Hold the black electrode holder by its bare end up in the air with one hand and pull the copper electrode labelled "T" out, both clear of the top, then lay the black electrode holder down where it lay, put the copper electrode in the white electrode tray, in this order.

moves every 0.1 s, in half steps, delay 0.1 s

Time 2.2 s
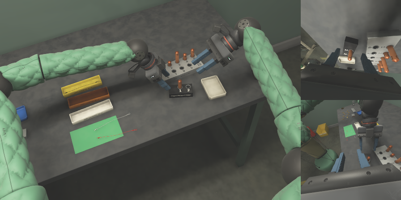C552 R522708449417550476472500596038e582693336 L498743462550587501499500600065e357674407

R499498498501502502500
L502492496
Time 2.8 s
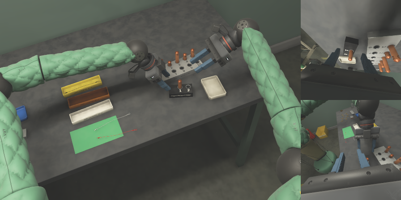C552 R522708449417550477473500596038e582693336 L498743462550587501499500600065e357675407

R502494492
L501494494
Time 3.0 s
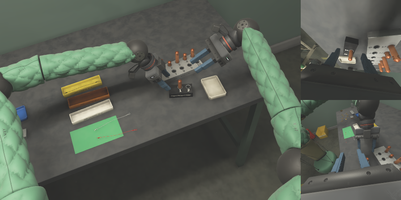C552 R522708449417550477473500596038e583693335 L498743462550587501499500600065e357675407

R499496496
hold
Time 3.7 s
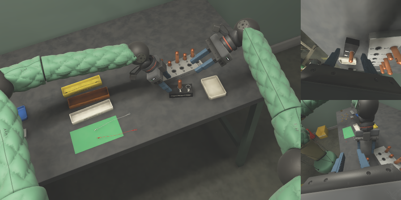C552 R522708449417550477473500596038e583693335 L500747461550587501499500600065e359676408

L517540496
L515536497
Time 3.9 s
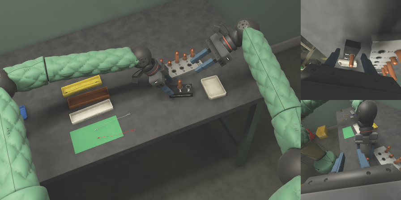C552 R522708449417550477473500596038e583693335 L501752461550587501499500600065e361676409

L512524497
L509516496
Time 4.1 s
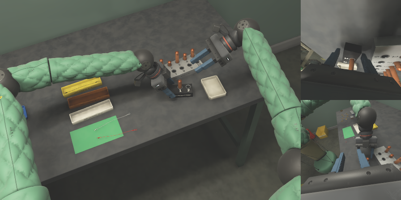C552 R522708449417550477473500596038e583693335 L503756461550587501499500600065e363677410

L506506498
L503498498
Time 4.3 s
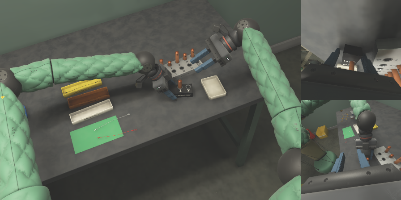C552 R522708449417550477473500596038e583693335 L504758461550587501499500600065e364678410

hold
hold
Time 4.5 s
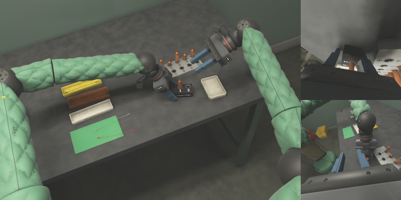C552 R522708449417550477473500596038e583693335 L504758461550587501499500600065e364678410

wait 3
L499494498
hold
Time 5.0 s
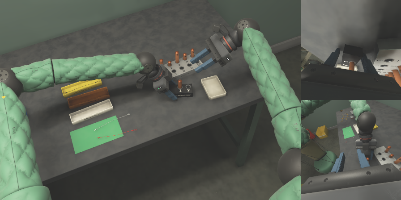C552 R522708449417550477473500596038e583693335 L504758461550587501499500600065e364678410

hold
hold
L501496497500500500460
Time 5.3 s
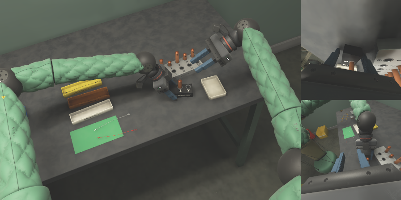C552 R522708449417550477473500596038e583693335 L504758461550587501499500600065e364678410

L501496497500500500460
L501496497500500500460
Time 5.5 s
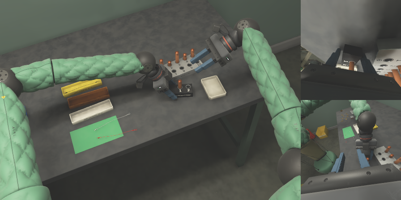C552 R522708449417550477473500596038e583693335 L504758461550587501499500600050e364678410

L499496496500500500490
R496500493 L499486496500500500490
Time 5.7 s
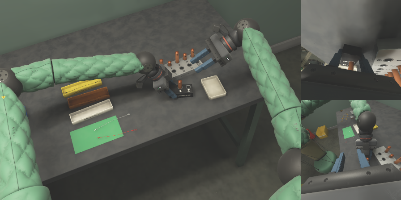C552 R522708449417550477473500596038e583693335 L504758461550587501499500600050e364678410

R483506490 L498466494501500497490
R477510487 L498444487502494492500e492494496
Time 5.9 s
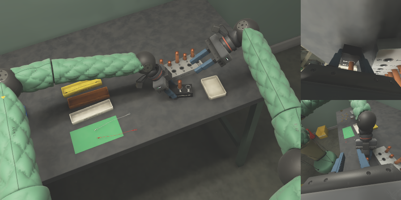C552 R521709449417550477473500596038e583694335 L504756461550586501499500600050e363678410

R474510486 L495434475503488483500e468494485
R473510485 L491432465503484476500e451504478
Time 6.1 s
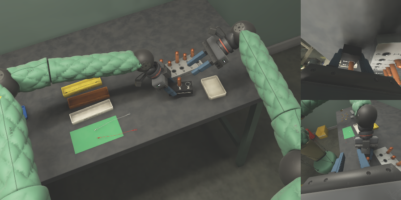C552 R518710448417550477473500596038e584695335 L503749459555584504494499600050e358676408

R473512485 L485440460504482473500e447516475
R475514488 L485450452504482473500e442516472
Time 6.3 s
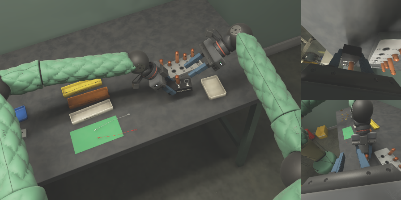C552 R515712446417550477473500596038e585697334 L502743455562578509487498599050e351677404

R475512488 L482458445504482473500e447518471
R478512489e479530512 L482466442501484477500e447520471
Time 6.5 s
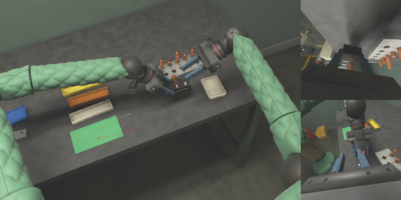C552 R512714445417550477473500596038e586698334 L500738448569570516478499598050e344678400

R482506491e477536513 L481472443502488482500e460520476
R486506493e476528511 L484480451501494487500
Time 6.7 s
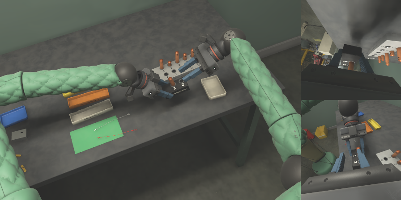C552 R510715444417550477473500596038e585701334 L498737444572567519475499597050e339680397

R487504492e479514512 L487484463502496492500
R490502492e479510512 L490490475
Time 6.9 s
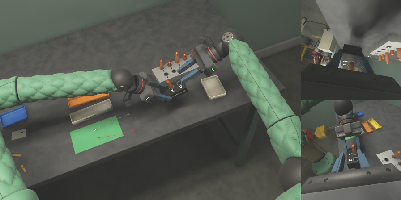C552 R509716444417550477473500596038e585702334 L496735440573565520473500596050e335682394

Re479506512 L498492487
R499500496
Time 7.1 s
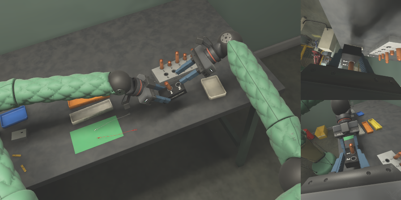C552 R508716444417550477473500596038e585702334 L496735438573565521473500596050e335682394

R501498497 L501496497
L501494497501500497500
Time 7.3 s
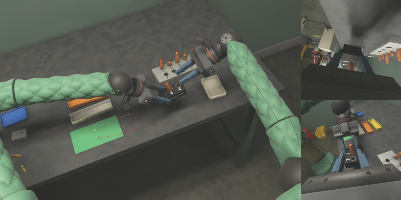C552 R508716444417550477473500596038e585703334 L496735438573565520473500596050e335682394

hold
L499494496
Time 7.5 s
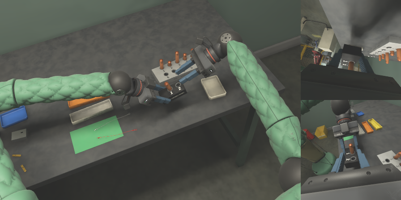C552 R508716444417550477473500596038e585703334 L496735438574564520473500596050e335682394

hold
hold
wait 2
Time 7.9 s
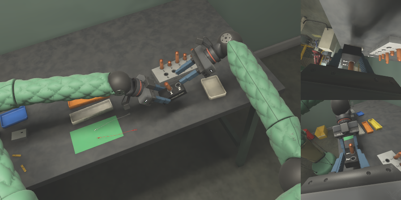C552 R508716444417550477473500596038e585703334 L496735438574564520473500596050e335682394

R487506495
R474514491
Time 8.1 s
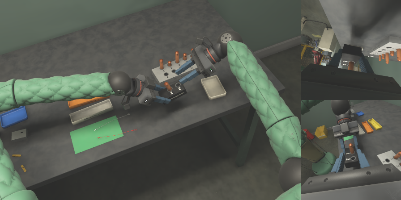C552 R507717444417550477473500596038e585703334 L496735438574564520473500596050e335682394

R465520488
R465522488
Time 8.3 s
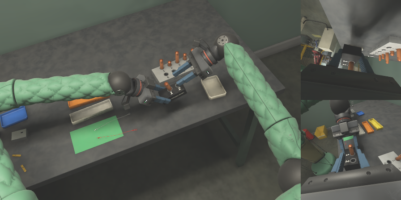C552 R504719443417550477473500596038e585705334 L496735438574564520473500596050e335682394

R465522488 L501494494
R468516488500502500500
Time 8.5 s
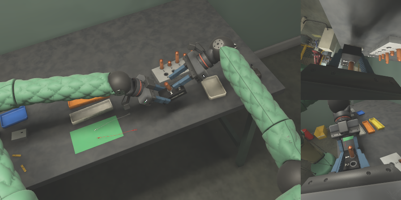C552 R500722442417550477473500596038e585707334 L496735438574564520473500596050e335682394

R476512490
R484508491
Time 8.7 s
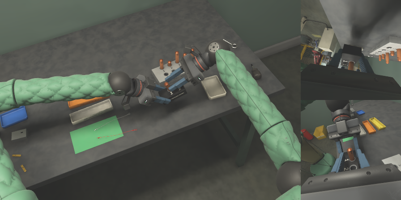C552 R497724441416550477474500597038e585708334 L496735438574564520473500596050e335682394

R491502494
R497498495
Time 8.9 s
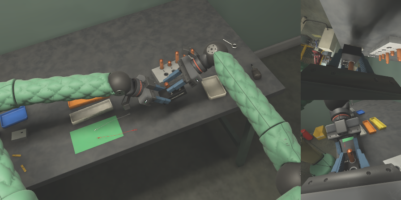C552 R496724441416550477474500596038e585709334 L496735438574564520473500596050e335682394

hold
hold
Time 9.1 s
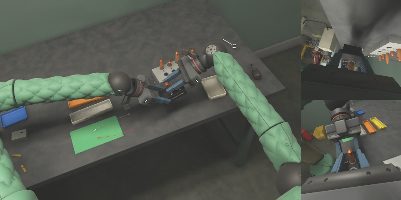C552 R496725441416550477474500596038e585709334 L496735438574564520473500596050e335682394

R501496497500500500462
hold
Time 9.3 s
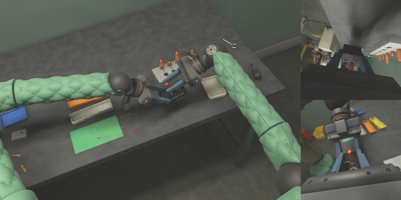C552 R496725441416550477474500597030e585709334 L496735438574564520473500596050e335682394

hold
hold
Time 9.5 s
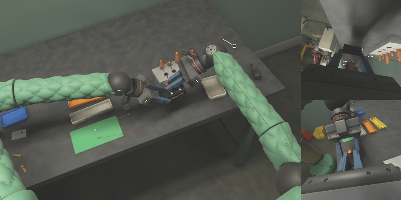C552 R496725441416550477474500596015e585709334 L496735438574564520473500596050e335682394

hold
R498490497
R495484496
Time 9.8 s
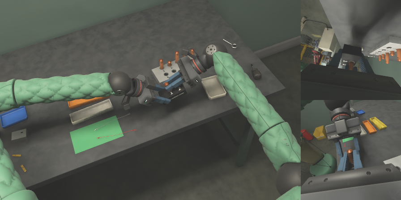C552 R496724441417550477474500596015e585709334 L496735438574564520473500596050e334682394

R494478495
R491474494
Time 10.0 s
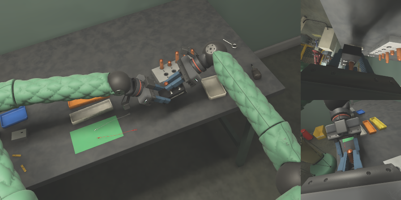C552 R495723440417551477474500596015e585708334 L496734438575563521473500596050e334683393

R491468494
R489466495e478486515
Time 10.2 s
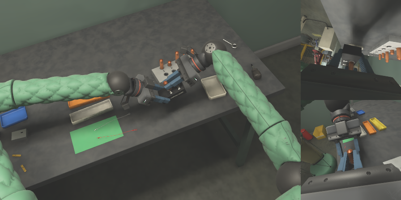C552 R494720440417550477474500596015e584707334 L496735438574564520473500596050e334682394

R494472495
R494474495
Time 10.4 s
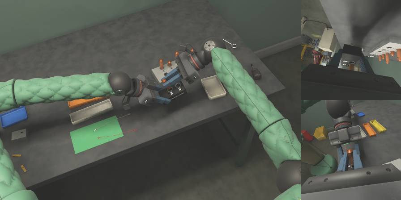C552 R493718440416550477474500596015e584705334 L496735438574564520473500596050e335682394

R497482495
hold
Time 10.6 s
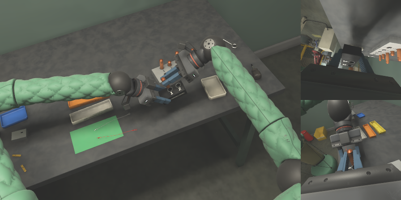C552 R493716440417550477474500597015e584704334 L496735438574564520473500596050e335682394

R499496496
L501494497
R502496496502498499500 L502494499
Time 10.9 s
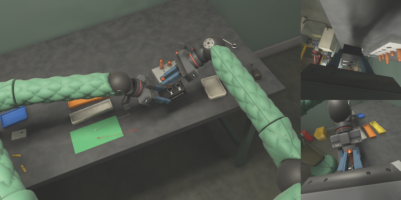C552 R493716440416550477474500596015e584704334 L496735438574564520473500596050e335682394

R512494499507492493500 L507498510501502502500
R521492503514486485500 L511504524501504504500
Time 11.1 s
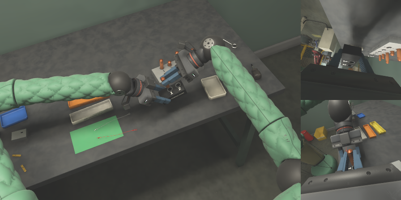C552 R493716440417551477473500596015e584703335 L496735439574564520474500596050e336682395

R532494505519482482500 L514510532498506508500
R539498507521480478500 L514514534500508510500
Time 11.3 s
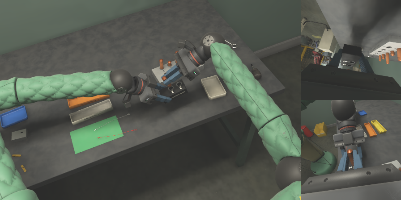C552 R496716441422557475467496594015e582699336 L498737442572566519475499597050e339681397

R547502512523478477500 L516516538499510513500
R549504512523478477500 L515518536498512516500e556484532
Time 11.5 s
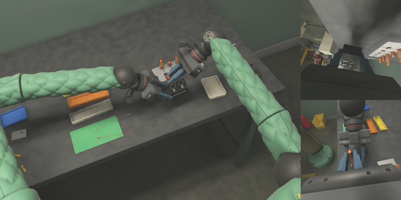C552 R502716443430567474457490590015e580695337 L500740448569571515480499598050e343679400

R556508515520478477500e464464517 L515520536500514517500e561486533
R557510517520478477500 L512520533500514517500e560488532
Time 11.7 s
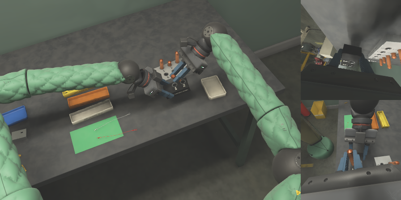C552 R506717444436573475451487586015e579691337 L501742451566575512484499599050e349677403

R560514520523478477500 L509522528498514518500e563494532
R560518520523478477500 L509522523498512516500
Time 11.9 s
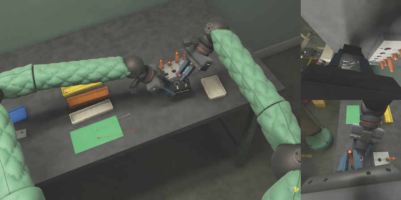C552 R512719447445580475443485580015e578688338 L502745455561579507489499599050e354676405

R560520520523480477500 L507524517499510513500
R558522521523480477500 L505524514499510513500
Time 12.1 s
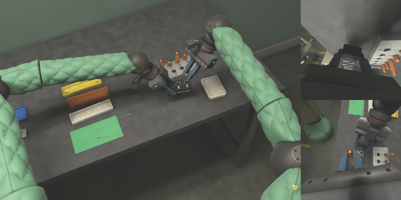C552 R519721449453586478435484574015e577686338 L503748457556583504494499600050e358676407

R559526523522478475500 L505522511500508510500
R558528521522478475500 L504522509499504506500
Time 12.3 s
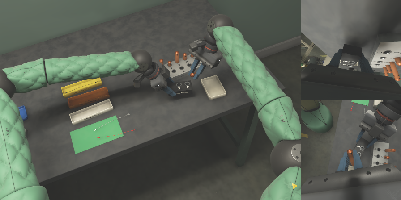C552 R525724452462591482428483568015e577684338 L503751459552585501498500600050e361676409

R555530521523478477500e481496511 L502520506501502502500
R552532520523478477500 L501516502
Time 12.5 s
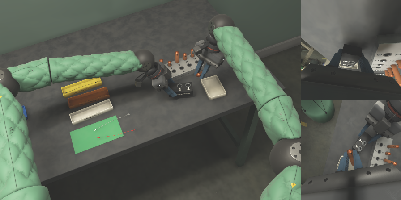C552 R531728455472595487422485560015e577683337 L504755460550586500499500600050e363677410

R547534519523478477500 L502512499e521506510
R543534517523480477500 L502506499e521504510
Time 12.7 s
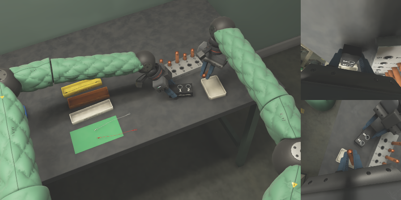C552 R537732457480598493416487552015e579682337 L504757461550586501499500600050e364677410

R539536515523480477500 Le518508509
R532538512523478477500
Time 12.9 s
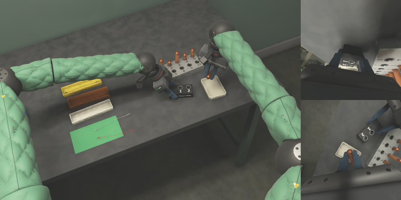C552 R541736460489599500411490544015e581682335 L504758461550586501499500600050e364677410

R521536510520480479500 L498498497500500500500
R514532507518482483500
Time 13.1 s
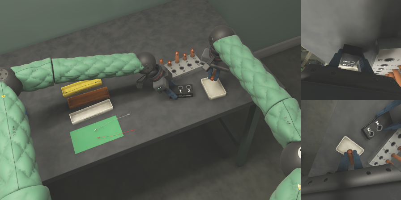C552 R544741461497600508407494536015e583682334 L504758461550586501499500600050e364677410

R509524503514488488500 L499498498
R506516501510492490500
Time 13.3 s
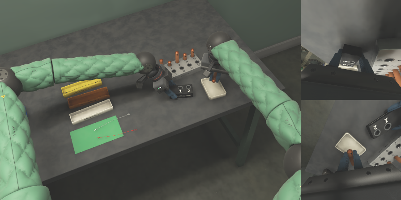C552 R546745462503599514404498530015e585683333 L504758461550586500499500600050e364677410

R502504499
R499498496502498499500
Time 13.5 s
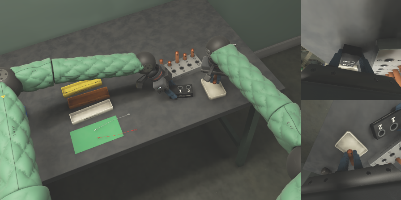C552 R546746462505598517404500528015e586683333 L504758461550586500499500600050e364677410

hold
R501496497
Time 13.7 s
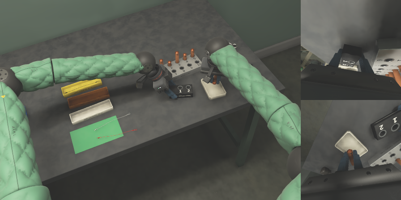C552 R546746462504598517404500528015e586683333 L504758461550586500499500600050e364677410

L501494497
hold
